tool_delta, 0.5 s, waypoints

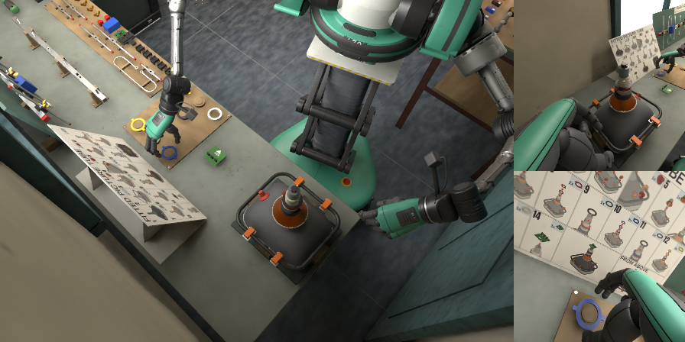R -295 1107 637, 8 99 -10, -79 0 -61, 58, tips 15 10 124, 24 83 125, 6 83 125, -9 40 66, -21 39 60. L 270 887 337, -21 88 43, 89 -1 45, 21, tips 15 -21 125, 15 -72 125, 6 -43 74, -10 -40 66, -21 -39 60. Base. Camera 1152, 0 90 44, 100 0 0

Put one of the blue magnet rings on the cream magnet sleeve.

R499501526498501502501t500501500m500500500r500500500l500500500 L500500500500500500499t500500500i500500500m500500499r500500500l500500500 B500500500
